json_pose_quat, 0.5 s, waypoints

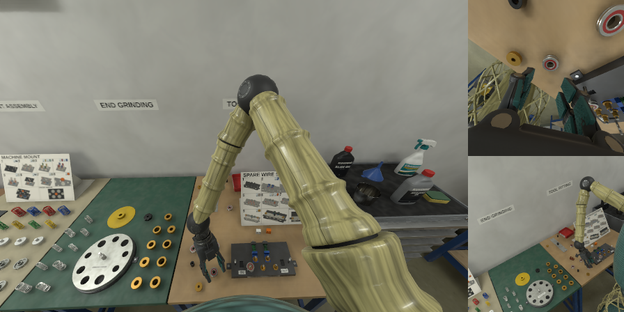R 397 -22 948, -41 -11 -90, 26 -97 0, 52. Base. Head -17 36. Camera 134 -26 1698, 78 -24 -58, -29 -96 0
{"arm": {"position": [0.397, -0.022, 0.948], "rotation": [0.029, 0.968, 0.127, -0.216], "gripper": 0.052}, "base": [0.000, 0.000, 0.000], "head": [-0.299, 0.621]}

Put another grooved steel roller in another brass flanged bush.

{"arm": {"position": [0.398, -0.021, 0.910]}, "head": [-0.296, 0.621]}
